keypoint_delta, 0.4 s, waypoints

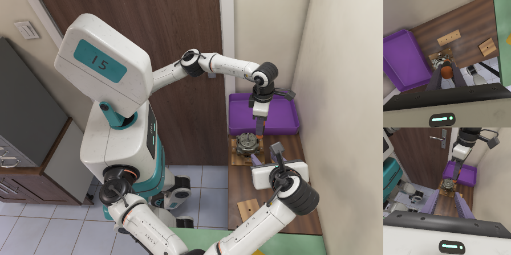R 125 646 409, -7 64 77, 100 0 8, 50. L 155 739 602, 0 100 0, -31 0 -95, 29. Base. Camera 970, -11 75 65, 99 15 0

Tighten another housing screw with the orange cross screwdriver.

R501501500499499500499499500 L502503503495500538503500459 B500500500
